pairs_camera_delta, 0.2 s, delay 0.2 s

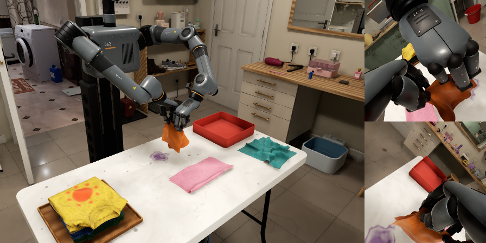R -62 1 1280, 3 93 37, 73 -27 63, 0, tips 17 45 121, 25 59 124, 6 56 124, -14 42 57. L -5 25 1228, -6 89 46, 72 -28 64, 0, tips 18 -44 120, 25 -60 124, 6 -59 123, -14 -43 56. Base. Camera 735, 4 -90 -43

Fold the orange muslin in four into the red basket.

R: position x=+0 y=+0 z=+0 grip=+1 thumb thumb_x=+1 thumb_y=+12 thumb_z=-5 index index_x=-1 index_y=-10 index_z=-4 middle middle_x=+0 middle_y=-6 middle_z=-3 ring ring_x=+0 ring_y=+0 ring_z=+0 | L: position x=+0 y=+0 z=+0 thumb thumb_x=+1 thumb_y=-10 thumb_z=-4 index index_x=-1 index_y=+8 index_z=-3 middle middle_x=+0 middle_y=+7 middle_z=-3 ring ring_x=+0 ring_y=+0 ring_z=+0 | base forward=+0 left=+0 turn_left=+0.0
